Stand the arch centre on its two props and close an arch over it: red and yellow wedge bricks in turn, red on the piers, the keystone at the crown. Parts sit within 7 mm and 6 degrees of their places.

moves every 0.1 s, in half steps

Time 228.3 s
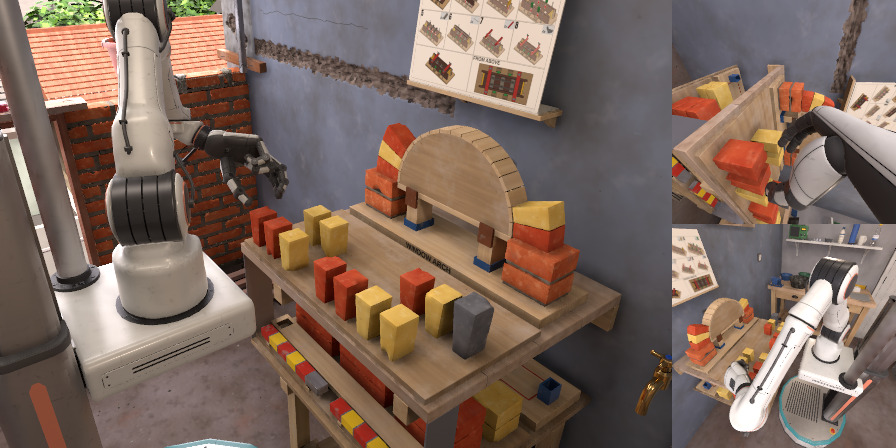C527 R454638557548560436581498558068t521522677i533611678m509611678r486557594l470556585e414525503

R495512493
hold
R500502498
hold
hold
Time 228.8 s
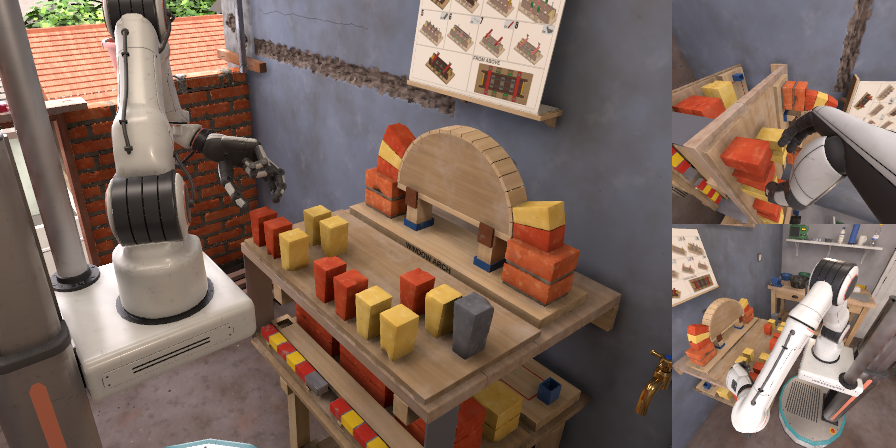C527 R453640556546560435582500558068t521522677i533611678m509611678r486557594l470556585e413525503

hold
R502500498
hold
R504502501
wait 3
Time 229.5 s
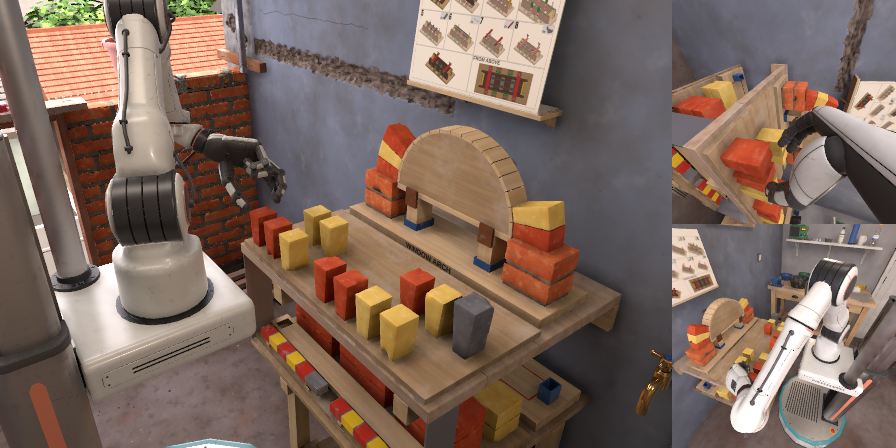C527 R453640557546560435582500558068t521522677i533611678m509611678r486557594l470556585e413525503

R502516498
R504534501502502500500
R504548501
R502552500t500503500i500497500m500496500
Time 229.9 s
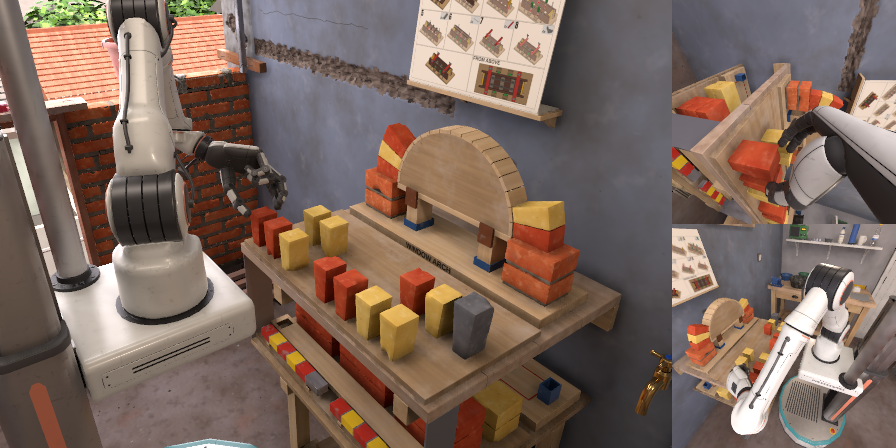C527 R453647557545561435582500557068t521522677i533611678m509611678r486557594l470556585e413528507

R500546498t500509500i500491500m500491500
R500534498t500512500i500488500m500487500
R502518498t500506500i500494500m500499500
Rt501509498i500496499m500496498r500500499l500500499
